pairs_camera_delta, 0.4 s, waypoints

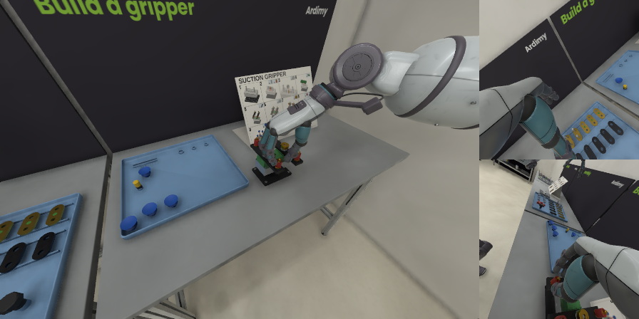R 119 -7 462, -2 76 65, -100 0 -3, 22, tips 21 37 153, 34 79 155, 9 79 154. L -619 -9 143, 0 75 67, 26 64 -72, 119, tips 21 14 152, 30 -130 154, 6 -130 154. Base. Head -15 42. Camera 445, 0 -75 -67

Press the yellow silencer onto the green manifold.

R: position x=-26 y=-27 z=-23 rotation rx=+0.1 ry=+1.3 rz=+1.2 grip=+1 thumb thumb_x=+0 thumb_y=+0 thumb_z=+0 index index_x=+0 index_y=+0 index_z=+0 middle middle_x=+0 middle_y=+0 middle_z=+0 | L: position x=+0 y=+0 z=+0 rotation rx=-0.1 ry=+0.0 rz=+0.0 | base forward=+0 left=+0 turn_left=+0.0 | head pan=+0.1 tilt=+0.0
